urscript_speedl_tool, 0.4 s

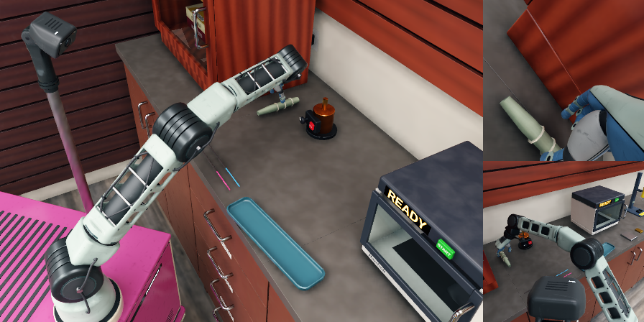R 111 890 1317, 22 97 13, -49 0 87, 33, tips 13 8 105, 13 71 106, 6 36 62, -8 34 55, -18 33 50. Camera 1856, -1 67 74, 100 1 0

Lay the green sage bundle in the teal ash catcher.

speedl(in_tool([0.000, 0.006, 0.096, 0.00, 0.00, 0.00]), a=5)
rq_move(174)
set_thumb([0.000, 0.004, -0.002])
set_index([0.000, -0.006, -0.002])
set_middle([-0.001, 0.000, 0.002])
set_ring([0.000, 0.000, 0.001])
set_little([0.000, 0.000, 0.002])
